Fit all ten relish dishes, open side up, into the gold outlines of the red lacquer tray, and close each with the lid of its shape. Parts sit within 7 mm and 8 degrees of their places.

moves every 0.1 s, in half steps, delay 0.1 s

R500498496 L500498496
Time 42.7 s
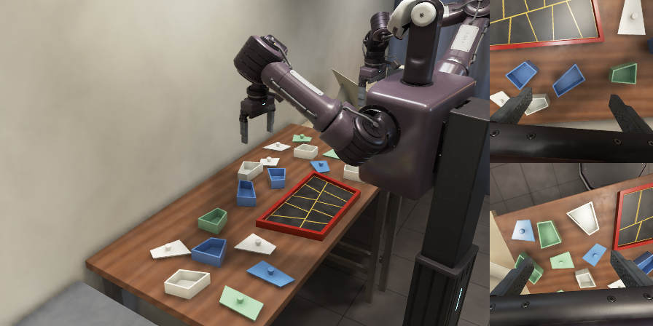C527 R607644655500600500432500427110e675560623 L505651594500600500432500427110e504568520

R500494496 L500494496
R502482497e494482503 L501482498e500484504
R501466498e495464504 L501466498e500468504
R499452497e494454503 L502454497e500458504
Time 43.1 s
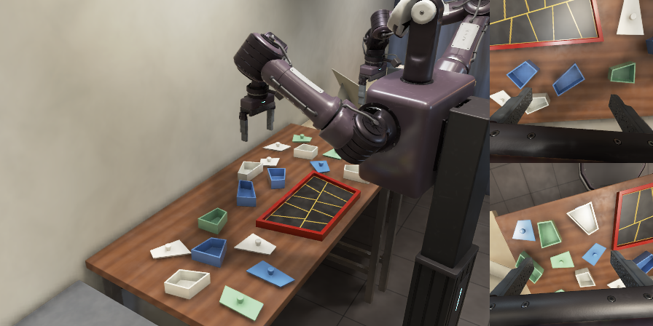C527 R607640655500600500432500427110e675556623 L505647595500600500432500427110e504564520

R500446496e494452499 L500448496e502456504
R500448496e494454499 L500450496e502458504
R502456497e495458501 L500456496e502460504
R501460498e494460503 L499462497e501462505
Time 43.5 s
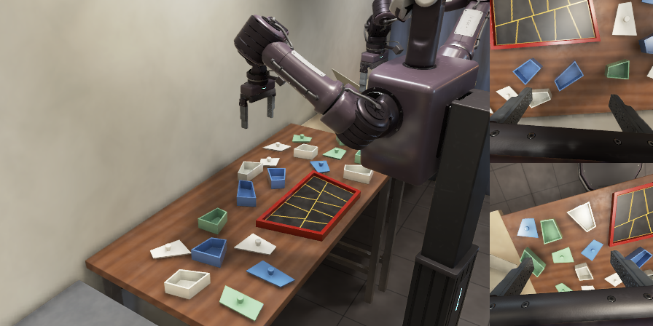C527 R607630655500600500432500427110e675548622 L505637594500600500432500427110e504557520

R499460497e494460503 L499462497e500464504
R500462496e494460503 L500462496e500464504
R500470496e494462506 L500468496e498466503
R500482496e495474509 L500484496e497478505
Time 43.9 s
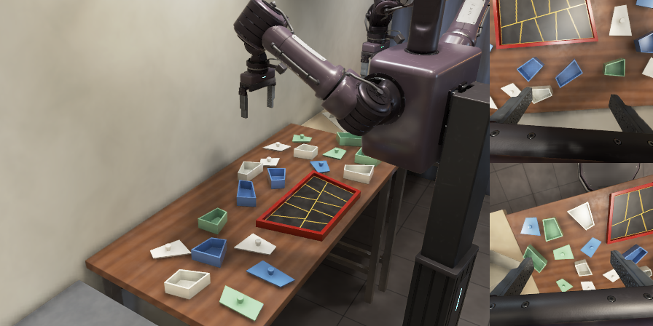C527 R607622655500600500432500427110e675539622 L505629595500600500432500427110e504548520

hold
hold
hold
hold
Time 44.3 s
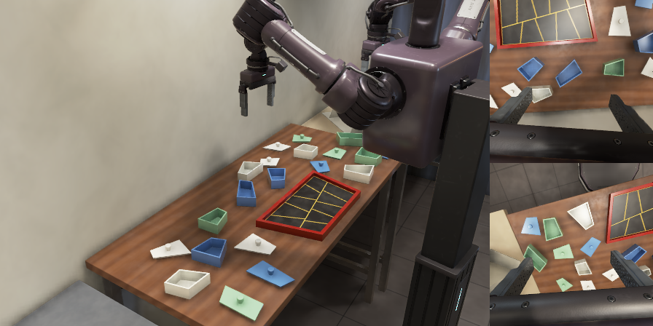C527 R607621655500600500432500427110e675536623 L504628595500600500432500427110e504545520

hold
B505495507
B515486522
B525476539
B531471547
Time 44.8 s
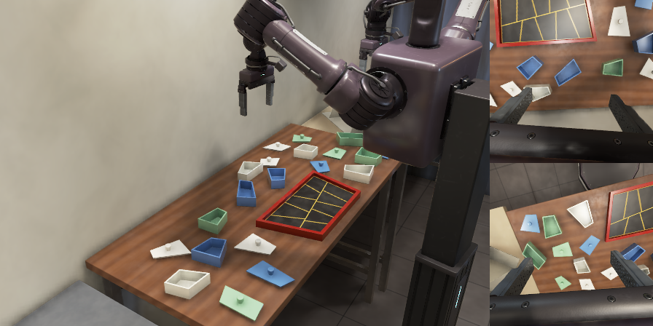C527 R604620657500600500434500425110e672536628 L503627593500600500434500425110e504545521

B531472545
B523479533
B510490515
R510488474
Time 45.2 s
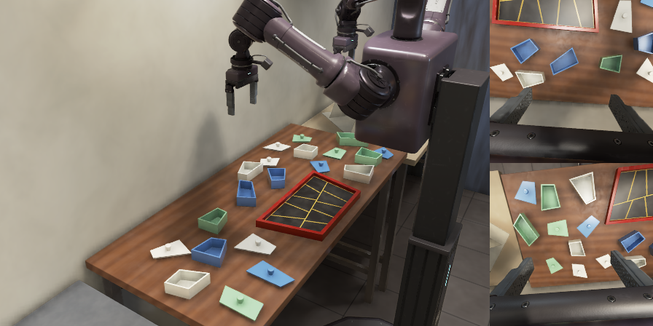C527 R584622676500600499444499417110e656536652 L492629600500600499444499417110e504545524

hold
hold
hold
hold
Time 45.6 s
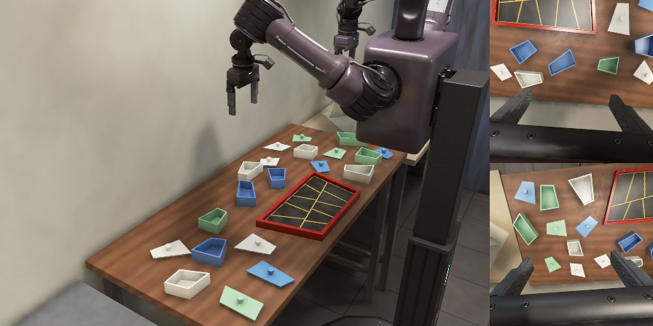C527 R585620671499600501445500417110e656536652 L494627594500600501445500417110e504545523

hold
hold
hold
hold
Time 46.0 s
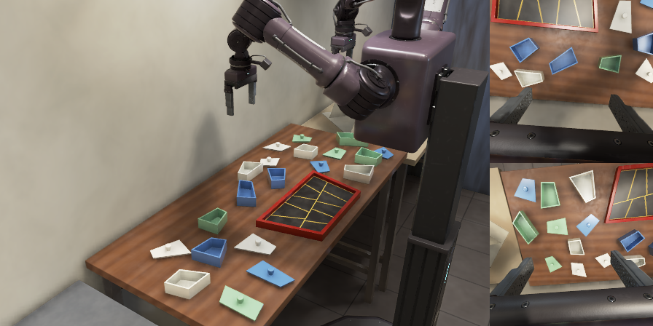C527 R584622675500600499445499417110e656536653 L492628598500600499444500417110e504545524

R519512495500496500460 L503498490
R534534505500494500460
R553558512500490500460
R573574514500486500460
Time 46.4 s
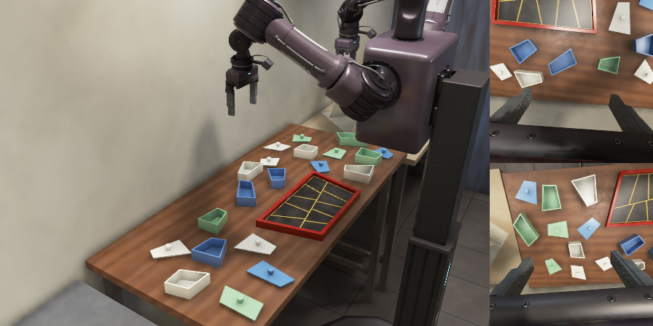C527 R589626674500600500448500415099e662541654 L493628596500600500445500417110e504545524

R582580510500484500460e549534491 L503498499
R583578504502482501460e541518480
R583578499503482499460e531506478
R583580497501484498461e521500480
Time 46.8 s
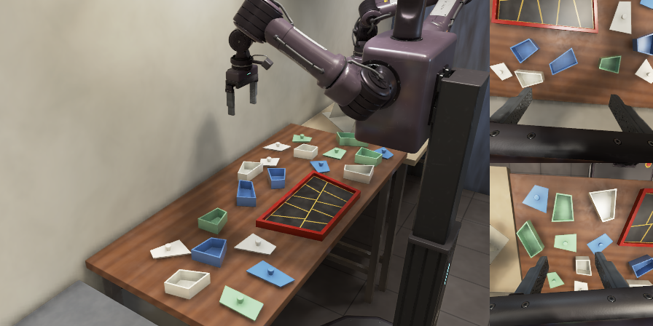C527 R605642677499600499458499409059e671546651 L493628598500600500444500417110e504545524

R581582491501484498500e514498483
R576580484503484499500
R551580460500484500500
R518580437500484500500
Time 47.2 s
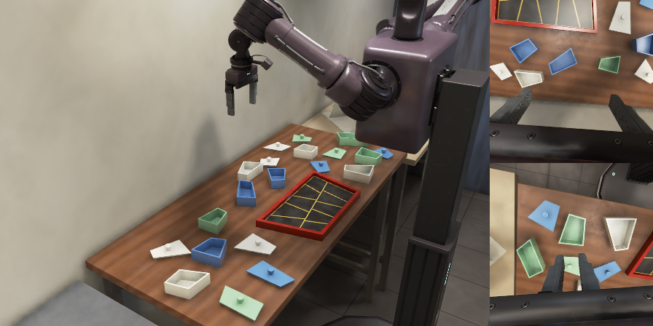C527 R624663675500600500471500404020e675546647 L492628597500600500445500417110e504545524

R483580428500484500500
R457580434500484500500
R444580440500484500500
R440580445502484501500
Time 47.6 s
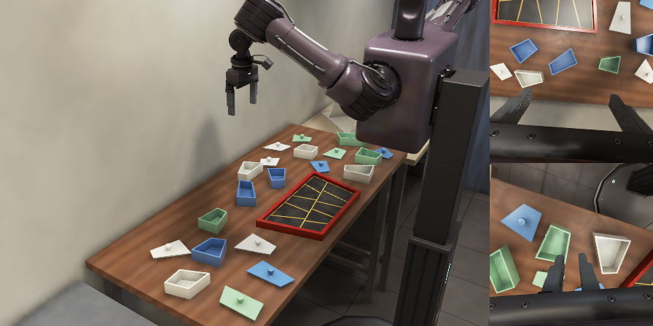C527 R618682660500600499484499401020e671563661 L493628597500600500445500417110e504545524

R442576448502486501500
R448568454500486500500
R461548464500490500500
R476528477502494501500
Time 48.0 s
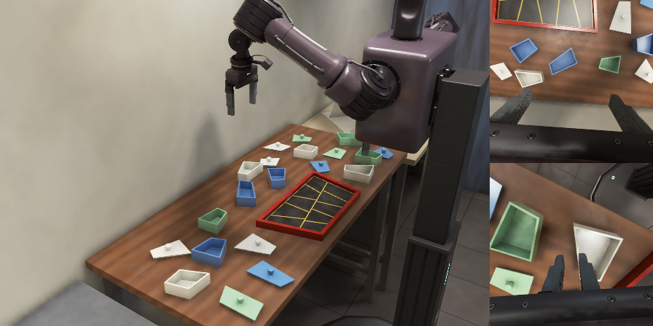C527 R606698650499600499495499400020e666590669 L493628597500600500444500417110e504545524

R490512490
hold
R501498498
hold
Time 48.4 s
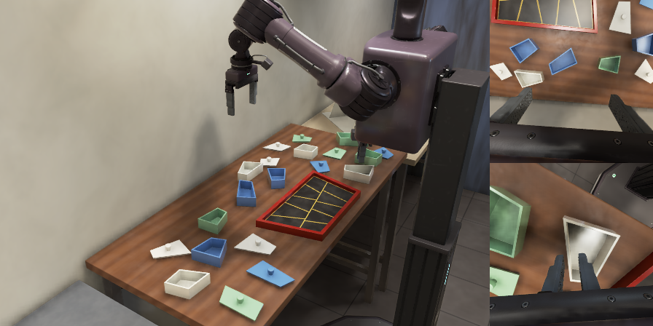C527 R604701648499600500497500400020e665593670 L493628597500600500445500417110e504545524

hold
hold
hold
R500496496 L501498494
hold
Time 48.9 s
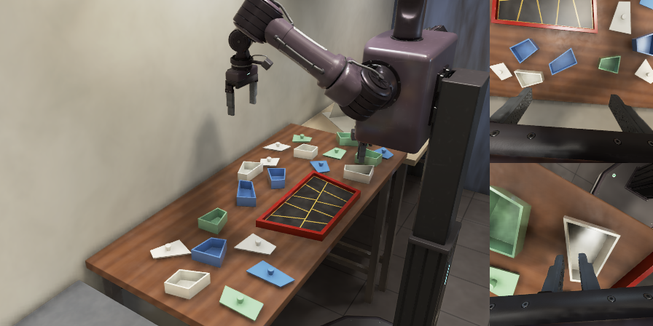C527 R604701648499600500497500400020e665593670 L493628597500600500445500417110e504545524

hold
R501500498
hold
R500500500
R499504502501500498500
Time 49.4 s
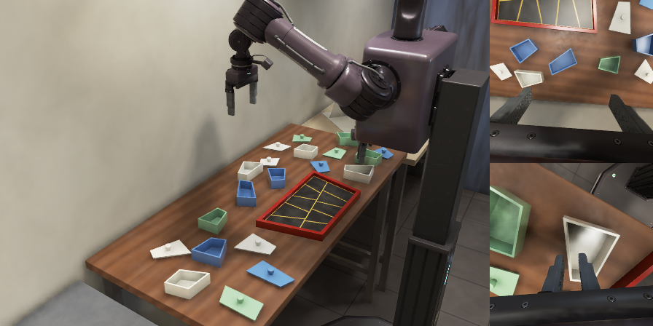C527 R604701648499600500496500400020e665593670 L493628597500600500445500417110e504545524

R498510503
R498518503
R499528502
R500536500
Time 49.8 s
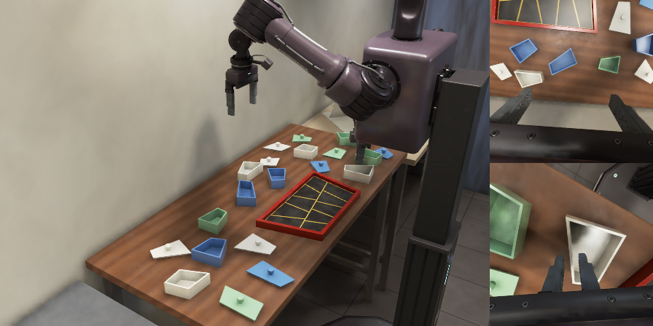C527 R603704650500600500497500400020e665596670 L493628597500600500445500417110e504545524

R501536498
R501526498
R500514496500500500480
hold
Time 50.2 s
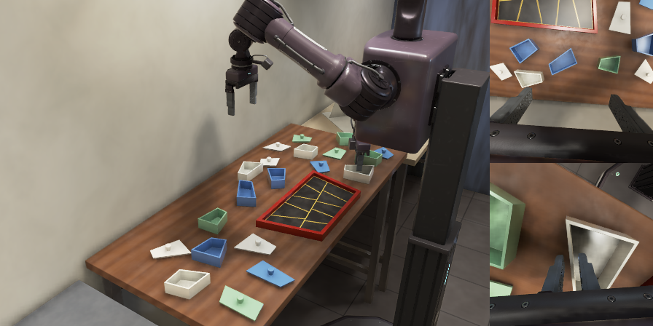C527 R603711650500600500496500400020e664601669 L493628597500600500445500417110e504545524

hold
hold
R501498498
hold
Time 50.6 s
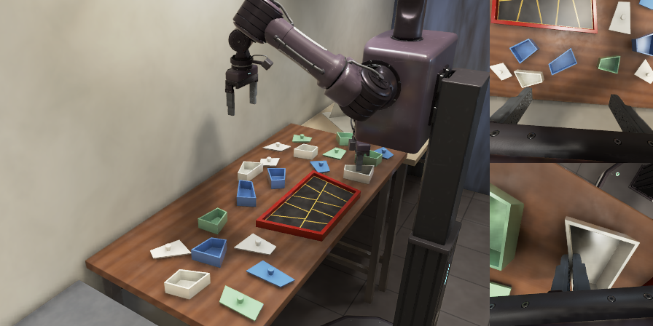C527 R603712650500600500496500400003e663602669 L493628597500600500445500417110e504545524

R501482498 L501504491500502500460
R501454498 L499516478500508500460
R493438492500492500500 L494532462500516500460
R477434475500476500500 L488548445500522500500
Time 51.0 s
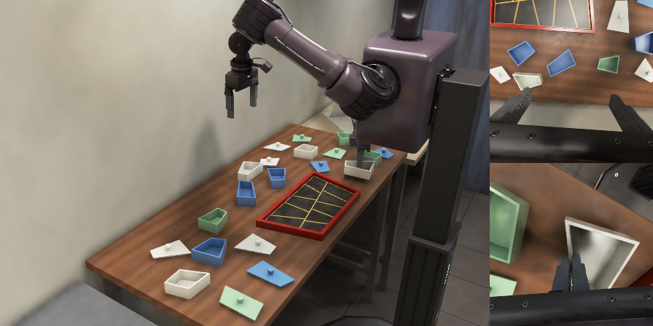C527 R602704649500600500499500400003e664597670 L492632593500600499439500421107e502547520

R461444459501458498500 L487558435500526500460
R441462446501438498500 L488562433500528500460
R435480440500432500500e426590508 L491556439500526500460e489518459
R445492448500440500500e418560511 L493544452500520500460e494512467
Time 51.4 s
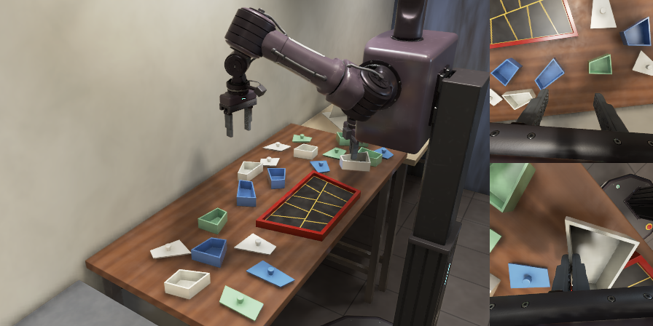C527 R592695640500600500534500406003e659606670 L489644581500600499426500433057e499551512

R452498454500448500500e415528516 L494538458500518500470e494514471
R453500450500446500500e401508520 L494540455500520500500e491524467
R443498439500434500500e377500517 L492550445500524500500e487540458
R433498432500424500500e362496508 L490558437500526500500e487550451
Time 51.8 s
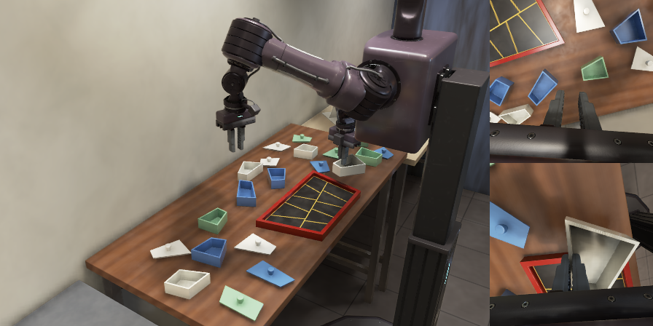C527 R581695629500600500572500430003e639614674 L488653571500600500416500446020e498555504

R429498427500422500500e355486495 L488562433500526500500e490552448
R432498426500422500500e354470485 L488560433500528500500e493550448
R434498426500422500500e355452472 L491560435500528500500e499552449
R436498427499422502500e361440457 L492558438502528501500e503556446
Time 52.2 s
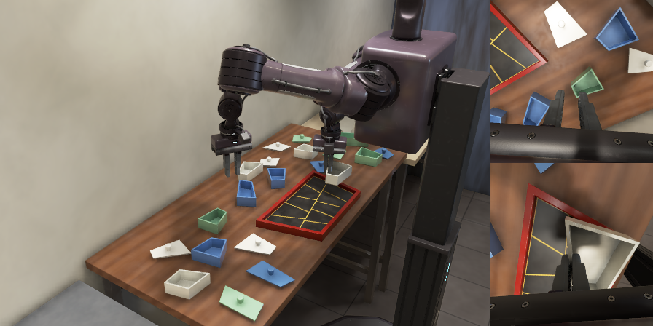C527 R565695613500600501599500484003e607611673 L485667556500600500406500465020e496566492

R436496427499420502500e369428443 L492558438500528500500e506556450
R436496427500420500500e383434431 L490560437500528500500e511550453
R439498426500422500500e407460426 L489560438500528500500e514548455
R440500424498422499500e427482426 L492560438499528502500e517544462
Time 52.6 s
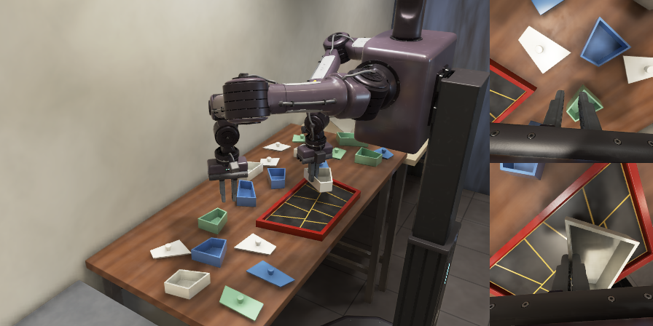C527 R548695595500600501586500551003e573595656 L482683541501600500401501489020e499581477

R442500425497420501500 L492558438499528502500e517540462
R442500428499422502500 L493556440500528500500e516526468
R446500430499426502500e469494454 L493554443500526500500e517522475
R454502439499436502500 L493546452501522503500e515522481
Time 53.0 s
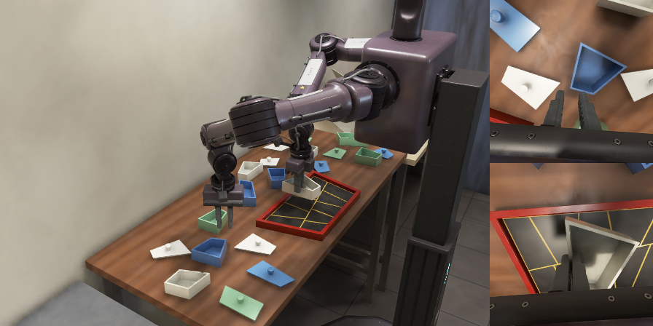C527 R536695580500600500548500588003e563593643 L480695528501600500400501507020e502586470

R471504458502456501500 L496530467501516503500
R485502478500476500500 L499516481500510500500
R497500494500490500500 L501506494
R502498501
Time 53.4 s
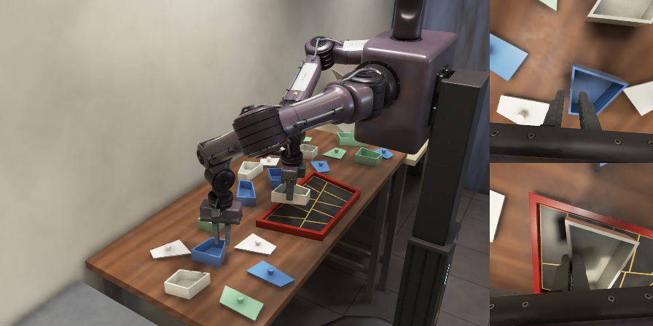C527 R530696572500600500520500598003e558593632 L478702522500600500402500518020e505589467

hold
R503498499
hold
hold
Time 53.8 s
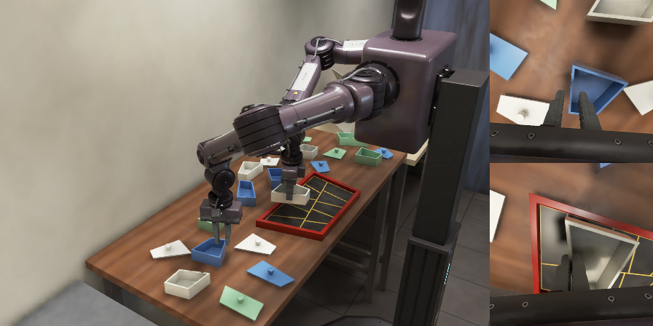C527 R530696572500600500520500598003e558593632 L478702522500600500402500518020e505589467

L505496503
R505500503
hold
hold
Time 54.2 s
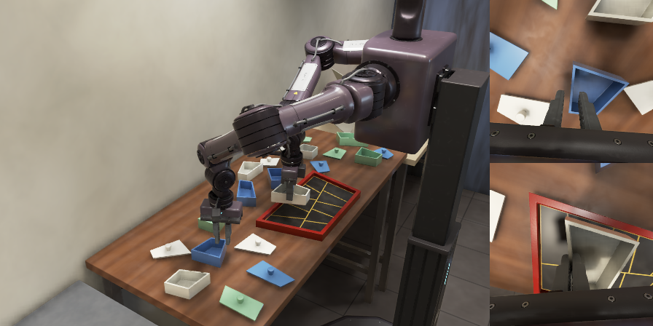C527 R530696572500600500520500598003e558593632 L478701522500600500402500518020e505589467

hold
R503514499 L502512501
R504532500 L502528504
R503542502 L502536504
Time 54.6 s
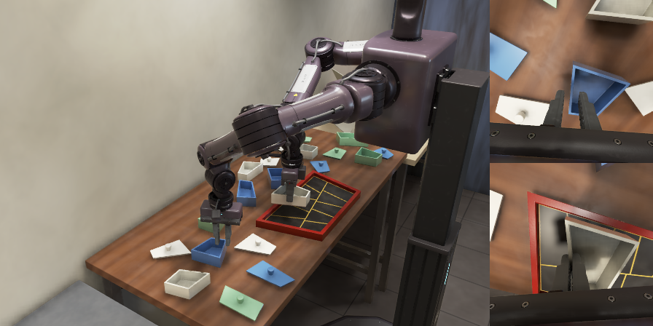C527 R530700572500600500520500598003e558595631 L478705522500600500402500518020e504590468

R502546504 L502536501
R502536501 L503528499
R503522499499500502517 L504516500500500500480
R503510499 L504506500
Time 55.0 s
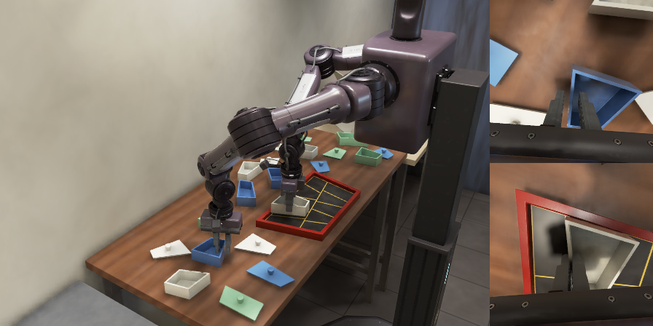C527 R530708572499600500521500598003e558600629 L478711523501600500402501518020e502593471

hold
L502498501
hold
hold
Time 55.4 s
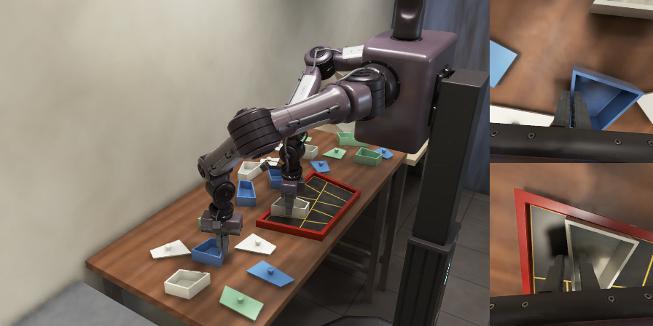C527 R530708572499600500520500598020e558600629 L478711523501600500402501518003e502593472

R503494502 L502494501
R504468500 L503470499
R502446504500498500500 L505442503
R497458517500492500500 L520432518499510502500
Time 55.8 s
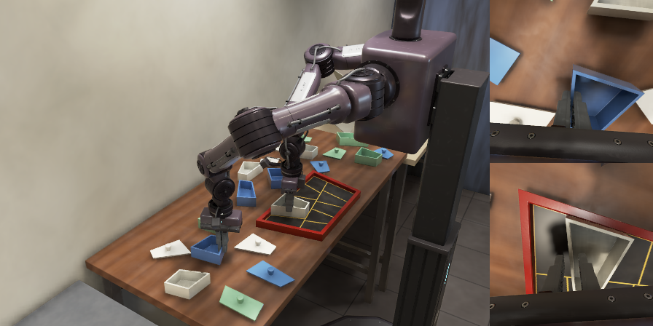C527 R530702572499600500520500598020e558597631 L478705523501600500402501518003e503591469

R490480533500484500500 L535436539499524502500
R481492558500474500500 L557452565500540500500e481484526
R471498578500466500500 L573470586500552500500
R470500584500462500500 L581486592500558500500
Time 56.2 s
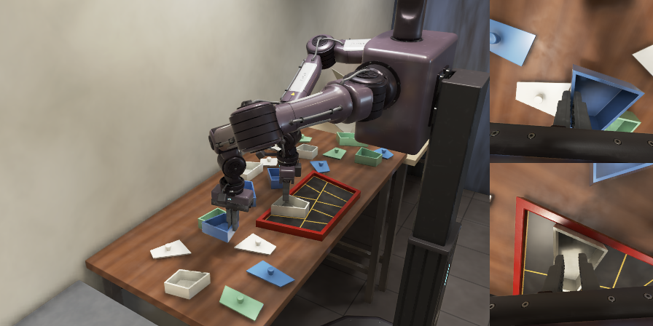C527 R527700581499600500505500600020e559593636 L488695533500600500408500540003e502588470

R470498584500460500500 L583496593501560498500
R471498583500460500500 L584498592500558500500
R469498582500460500500 L584498592500558500500e465504609
R471498583500460500500 L584498592500558500500e474502621
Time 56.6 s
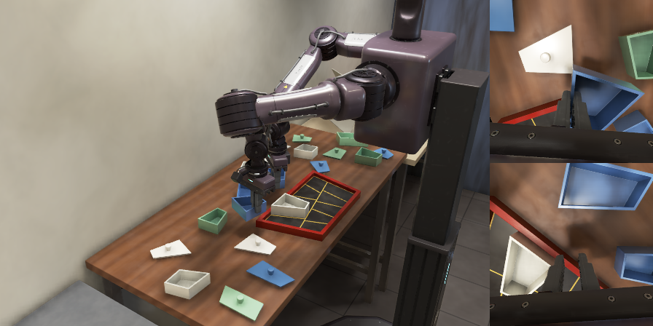C527 R518700603500600500470500595020e563586644 L508694557500600500441500580003e492589495

R471498583500460500500 L583498593500558500500e486506626
R470498584500460500500 L582498595500560500500e498508628
R468498583499460502500e512512516 L584498594501560498500e509506625
R471500583499460502500e513526521 L584500592501558498500
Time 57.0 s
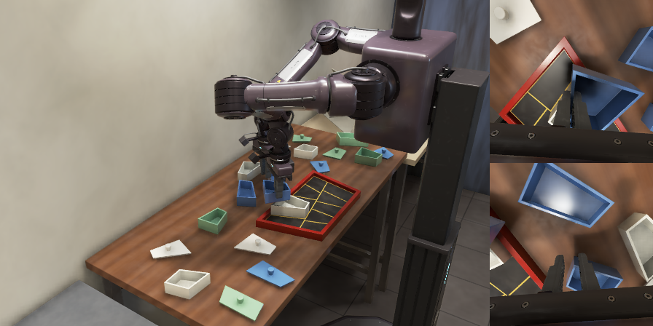C527 R512700619500600499446501584020e564583646 L523694575500600499477501597003e490590516

R473500584502460501500e506528513 L584500592502558501500
R473502579502462501500e502530504 L578500589502554501500
R476506569500466500500e497528494 L573502578500550500500
R484506548500474500500e493520489 L553502556500536500500
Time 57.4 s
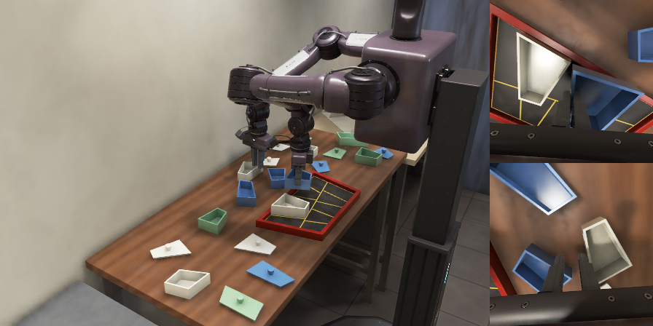C527 R505700638500600499424501565020e567589649 L541695596500600499520501598003e498592543

R490504526502484501500e493516489 L531502534503522499500
R494500510 L514500512503510499500
R498498499500498500500
hold
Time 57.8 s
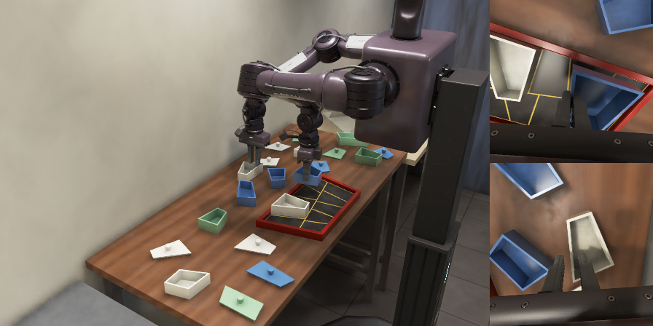C527 R502701644500600500417500556020e567591648 L547696603500600500535500594003e504592554

hold
hold
hold
R504512498 L501516498
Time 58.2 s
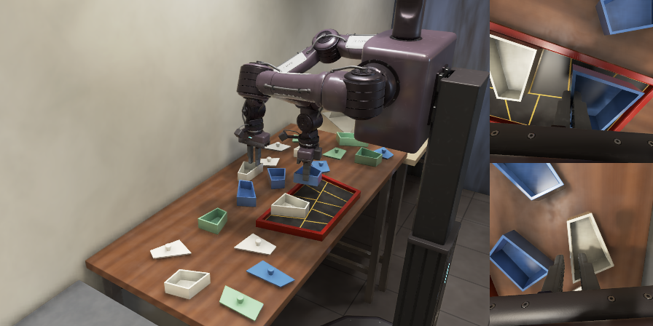C527 R502702644500600499417501556020e566591648 L547696602500600500535500594003e504592554

R504526498 L500536496
R504536498e496542486 L500546496
R503536499e497544485 L501546498
R504528498 L501536498
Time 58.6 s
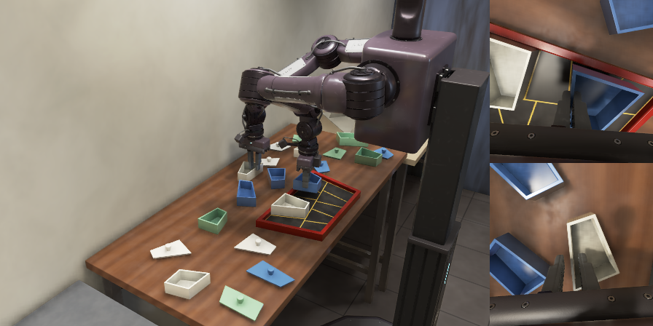C527 R503709643500600499417501556020e566598647 L547705602500600500535500594003e505598555

R501516498502500501480 L501522498500500500517
L502512497
R504500498
hold
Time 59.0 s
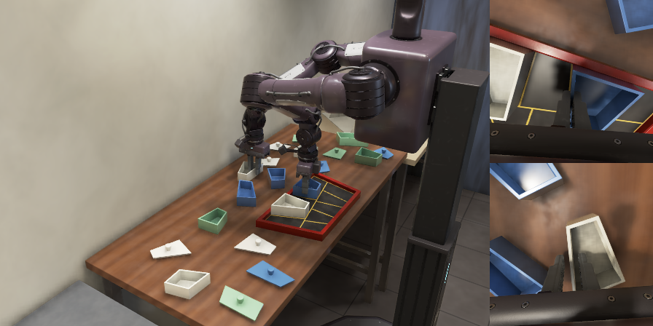C527 R502711643500600500417500556019e566600645 L547708602500600500535500594003e506600555

hold
hold
R503494499 L501492498
R503470499 L501468498
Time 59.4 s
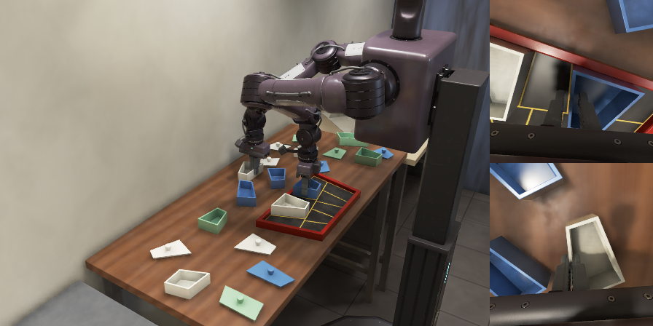C527 R503711643500600500417500556003e566600646 L547708602500600500535500594020e506600555

R501442498 L497448498
R501432498 L482456495500498500500
R504436498 L462478490500494500500
R502452497 L432492486500490500500
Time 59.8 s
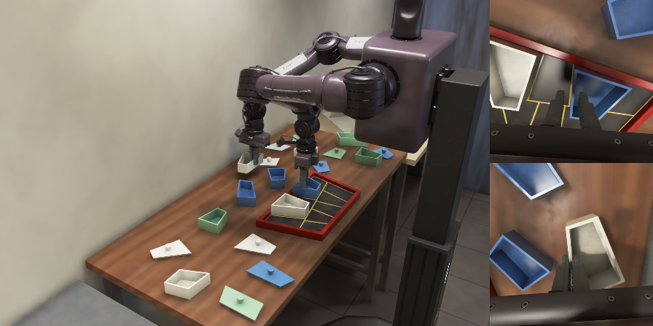C527 R503698643500600500417500556003e568591650 L542700601500600500532500595020e502594551

R501472498 L407498481500488500500
R501486498 L396498480500488500500
L396500480500488500500
L398500481502486501500
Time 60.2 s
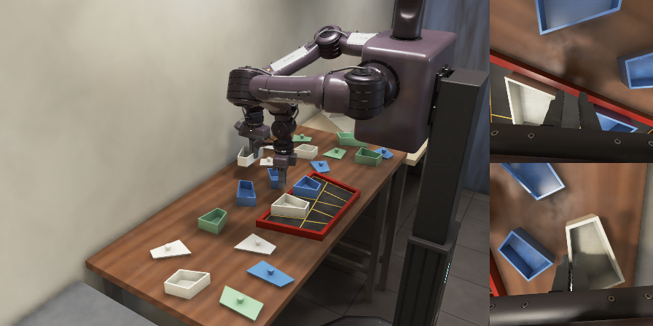C527 R502694643500600500417500556003e568588651 L520700597500600500524500597020e496592539

L400500482502486501500e485486462
L404502482500488500500
R506498497 L413504483499488502500
R520498489500490500500 L435506488499490502500
